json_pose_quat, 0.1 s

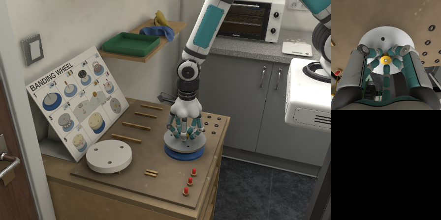R 466 100 925, 0 0 -100, -89 -46 0, 35, tips 0 -26 146, 23 -11 146, 17 19 146, -13 22 145, -25 -7 146. Base. Camera 231 990 1562, 28 -81 -51, -94 -34 2
{"arm": {"position": [0.466, 0.100, 0.925], "rotation": [0.000, 0.856, -0.517, -0.002], "gripper": 0.035, "thumb": [0.000, -0.026, 0.146], "index": [0.023, -0.011, 0.146], "middle": [0.017, 0.019, 0.146], "ring": [-0.013, 0.022, 0.145], "little": [-0.025, -0.007, 0.146]}, "base": [0.000, 0.000, 0.000]}

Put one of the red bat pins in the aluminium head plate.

{"arm": {"position": [0.467, 0.099, 0.929], "gripper": 0.037, "thumb": [0.000, -0.026, 0.147], "index": [0.025, -0.009, 0.146], "middle": [0.016, 0.021, 0.147], "ring": [-0.016, 0.022, 0.146], "little": [-0.025, -0.008, 0.146]}}
